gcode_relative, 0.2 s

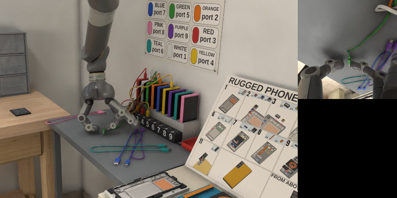R 574 -63 17, -12 -23 -97, 54 -83 13, 14, tips 0 -20 158, 30 125 157, 0 17 160, -30 125 157. Base. Camera -263 -810 473, 80 53 -29, 56 -83 4

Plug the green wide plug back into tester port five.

G91 G1 X-2.6 Y3.4 Z0.0 A0.0 B0.0 C0.0 S13.6
